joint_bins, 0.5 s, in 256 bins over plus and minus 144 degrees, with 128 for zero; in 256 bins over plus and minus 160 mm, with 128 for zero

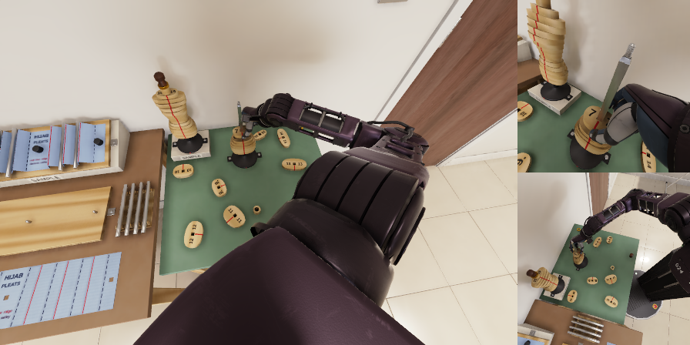R joints -20 58 9 115 38 -51 65, 426 -357 158, 23 35 -91, 83 -55 -1, 22, tips 13 16 104, 12 64 105, 5 37 54, -9 36 48, -19 34 44. Torso joints 717. Base. Head -49 61. Camera 93 -53 680, 32 -37 -87, -76 -65 0

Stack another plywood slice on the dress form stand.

128 127 127 127 127 129 127 64 126 119 130 126 138 130 128 128 127 128 128 128 128 128 128 128 128 128 128 128 128
